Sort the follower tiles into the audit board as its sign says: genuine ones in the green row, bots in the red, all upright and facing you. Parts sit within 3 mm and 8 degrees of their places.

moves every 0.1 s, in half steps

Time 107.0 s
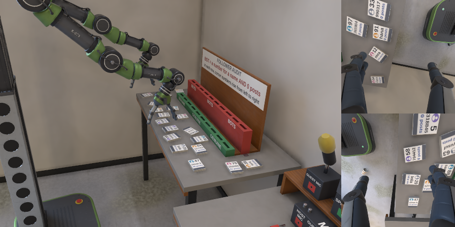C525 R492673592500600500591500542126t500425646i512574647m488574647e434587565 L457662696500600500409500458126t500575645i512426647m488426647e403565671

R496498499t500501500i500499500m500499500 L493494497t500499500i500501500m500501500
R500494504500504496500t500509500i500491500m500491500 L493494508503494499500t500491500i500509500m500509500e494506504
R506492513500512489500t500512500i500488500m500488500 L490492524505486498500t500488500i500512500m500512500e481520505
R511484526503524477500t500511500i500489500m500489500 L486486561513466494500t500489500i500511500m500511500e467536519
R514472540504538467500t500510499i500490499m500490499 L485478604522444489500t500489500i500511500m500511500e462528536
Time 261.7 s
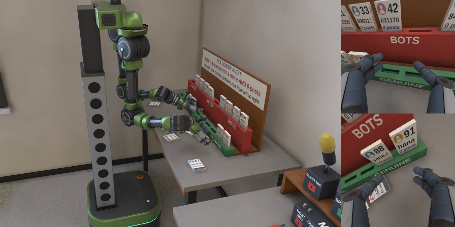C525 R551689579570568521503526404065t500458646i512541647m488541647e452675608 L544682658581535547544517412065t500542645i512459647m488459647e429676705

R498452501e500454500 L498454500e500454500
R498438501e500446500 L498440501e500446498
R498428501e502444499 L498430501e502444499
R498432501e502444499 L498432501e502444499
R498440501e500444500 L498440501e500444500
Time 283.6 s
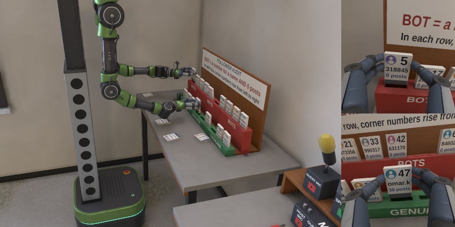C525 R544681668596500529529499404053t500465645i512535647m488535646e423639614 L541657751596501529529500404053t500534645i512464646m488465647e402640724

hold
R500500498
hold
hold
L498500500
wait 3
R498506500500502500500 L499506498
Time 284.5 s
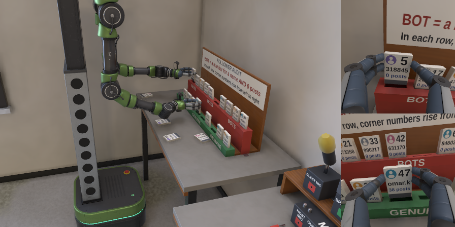C525 R544681668596500529529499404053t500465645i512535647m488535646e423639614 L541657751596501529529500404053t500534645i512464646m488465647e402640724

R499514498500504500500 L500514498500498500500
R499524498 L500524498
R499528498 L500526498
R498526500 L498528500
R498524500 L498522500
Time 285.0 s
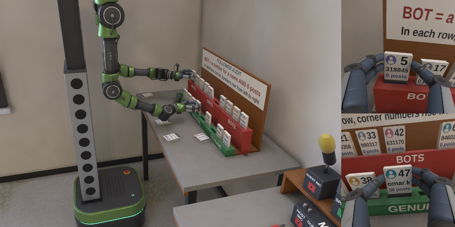C525 R544685668596500527527499404053t500465645i512535647m488535646e425639615 L542661750595501530530500405053t500534645i512464646m488465647e403639724

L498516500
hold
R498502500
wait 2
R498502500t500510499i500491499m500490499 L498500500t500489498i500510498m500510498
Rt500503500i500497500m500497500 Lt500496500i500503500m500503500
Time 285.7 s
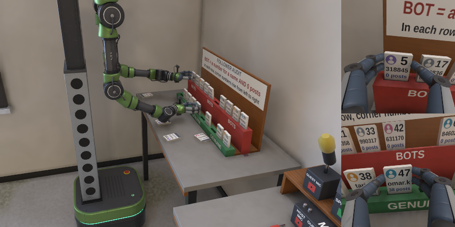C525 R544687668596500527527499404053t500465645i512535647m488535647e426640615 L541664750595501530530500405053t500534645i512464646m488464647e404639724

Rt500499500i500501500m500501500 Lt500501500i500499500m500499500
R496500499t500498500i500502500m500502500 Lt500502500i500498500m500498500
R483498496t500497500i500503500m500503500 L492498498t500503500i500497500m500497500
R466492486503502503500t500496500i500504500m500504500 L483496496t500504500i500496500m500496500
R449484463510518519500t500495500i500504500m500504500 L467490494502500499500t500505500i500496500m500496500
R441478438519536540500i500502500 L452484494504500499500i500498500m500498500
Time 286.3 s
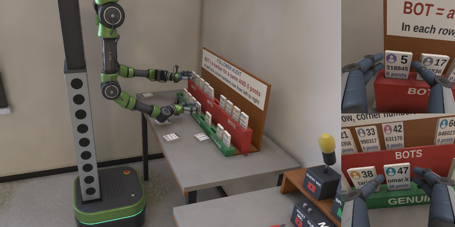C525 R540687666597503525525501403062t500460645i512540647m488540647e421639614 L540664750595501530530500405062t500539645i512460647m488460647e402640723

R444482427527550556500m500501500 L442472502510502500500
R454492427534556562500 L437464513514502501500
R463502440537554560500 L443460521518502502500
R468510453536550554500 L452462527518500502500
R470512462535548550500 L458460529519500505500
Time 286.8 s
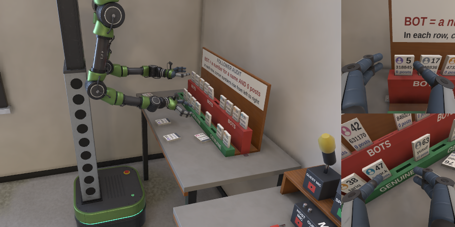C525 R531687652592539497486525404065t500458645i512541647m488541647e405636606 L528657752596499529529509405065t500542645i512459647m488459647e392639720

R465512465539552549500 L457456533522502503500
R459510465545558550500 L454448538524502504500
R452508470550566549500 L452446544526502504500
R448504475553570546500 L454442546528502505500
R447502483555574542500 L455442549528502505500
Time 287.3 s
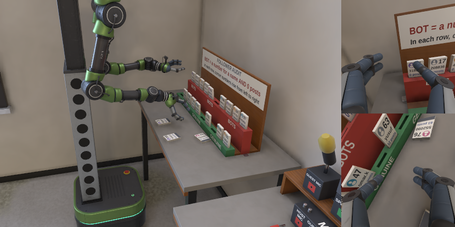C525 R523690646568571482441539429065t500458645i512541647m488541647e404635600 L520647760596497527527526407065t500542645i512459647m488459647e388639716

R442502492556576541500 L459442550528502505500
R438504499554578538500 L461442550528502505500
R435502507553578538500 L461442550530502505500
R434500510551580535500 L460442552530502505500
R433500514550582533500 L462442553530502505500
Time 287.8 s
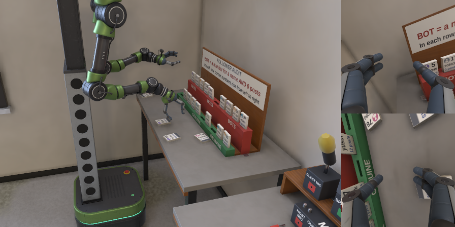C525 R510691646537592485407535485065t500458645i512541647m488541647e407635598 L512636770597496524524544414065t500542645i512459647m488459647e389639715

R434498519546586530500 L462440553530502505500
R434498519543588527500 L464440553530502505500
R436498519537590526500 L464440553530502505500
R438498518531592524500 L464442553528502505500
R441502514523596522500 L465444551528502505500
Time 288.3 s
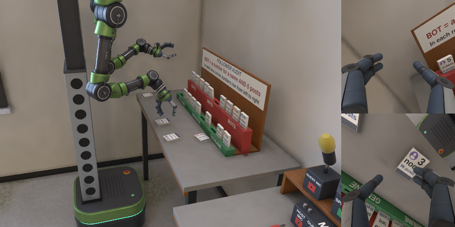C525 R497691650514599499414512549065t500458645i512541647m488541647e412636599 L505624781598495521520562424065t500542645i512459647m488459647e394639718

R444508509516596520500 L468446548526502504500
R450520502505594520500 L472454538522500503500
R460528496500582518500 L478462530518500502500
R472532495497558514500 L483474520512500501500
R485526494 L489484512508500502500
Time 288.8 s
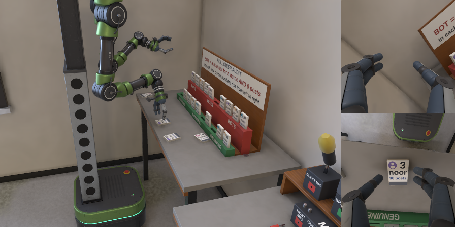C525 R488695651502600501455500590065t500458645i512541647m488541647e418638605 L500616788598494520518573434065t500542645i512459647m488459647e398640723

R493518496 L493490504
L496494501
hold
hold
hold
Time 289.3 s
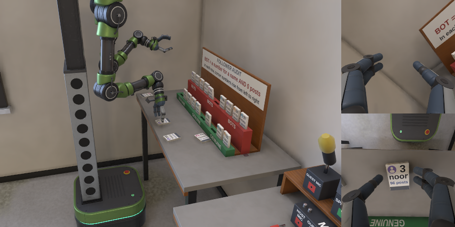C525 R487698650500600500461500592065t500458645i512541647m488541647e419638606 L500615789598494520517574435065t500542645i512459647m488459647e399640724

hold
hold
hold
R500512498
R503526497
